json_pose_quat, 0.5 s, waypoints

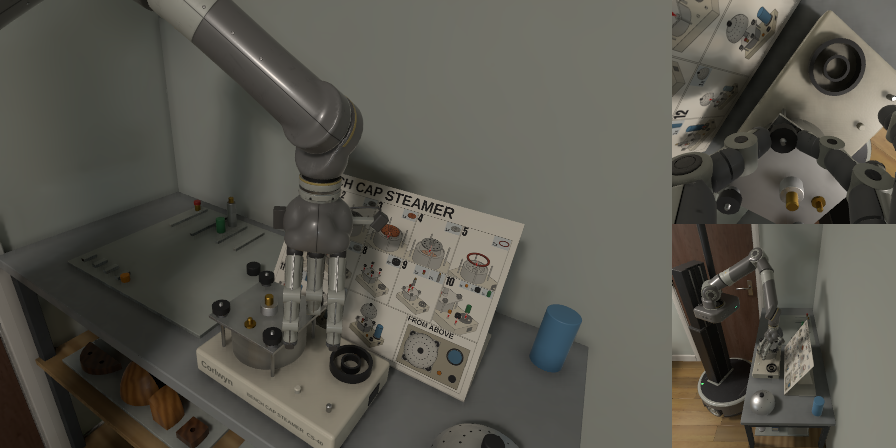R 565 -59 940, 0 0 -100, -54 -84 0, 20, tips 0 -24 175, 30 95 176, 0 20 177, -30 94 176. Base. Camera 282 -511 1342, 51 73 -45, 84 -54 7
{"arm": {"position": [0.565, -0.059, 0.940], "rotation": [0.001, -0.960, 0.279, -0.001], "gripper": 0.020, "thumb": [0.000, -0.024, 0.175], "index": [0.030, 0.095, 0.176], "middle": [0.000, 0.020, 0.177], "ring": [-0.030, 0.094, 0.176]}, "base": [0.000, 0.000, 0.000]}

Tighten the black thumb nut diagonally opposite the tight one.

{"arm": {"position": [0.567, -0.060, 0.940], "rotation": [0.002, -0.958, 0.286, -0.001], "gripper": 0.029, "thumb": [0.000, -0.029, 0.176], "middle": [0.000, 0.025, 0.178]}, "base": [0.000, 0.000, -0.001]}
